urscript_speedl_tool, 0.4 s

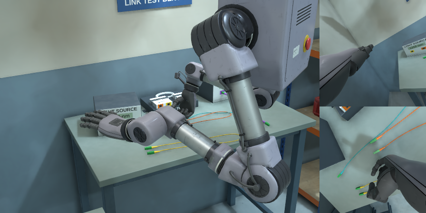R 27 697 1474, -67 40 -62, 23 91 33, 10, tips 16 29 108, 22 64 110, 5 43 75, -11 40 66, -27 38 60. L -170 563 1039, -34 85 41, 67 52 -52, 29, tips 56 -104 74, 30 -143 97, 5 -153 102, -20 -145 97, -44 -122 85. Base. Camera 789, -1 40 92, 100 3 0

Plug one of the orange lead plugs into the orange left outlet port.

speedl(in_tool([0.011, 0.081, -0.064, -0.68, -0.17, -0.91]), a=5) # right
rq_move(230) # right
set_thumb([0.000, 0.000, 0.000]) # right
set_index([0.000, 0.000, 0.000]) # right
set_middle([0.000, 0.000, 0.000]) # right
set_ring([0.000, 0.000, 0.000]) # right
set_little([0.000, 0.000, 0.000]) # right
speedl(in_tool([0.000, 0.000, 0.000, 0.00, 0.00, 0.00]), a=5) # left
rq_move(179) # left
set_thumb([0.000, 0.000, 0.000]) # left
set_index([0.000, 0.000, 0.000]) # left
set_middle([0.000, 0.000, 0.000]) # left
set_ring([0.000, 0.000, 0.000]) # left
set_little([0.000, 0.000, 0.000]) # left
set_base([0.000, 0.000, 0.000])
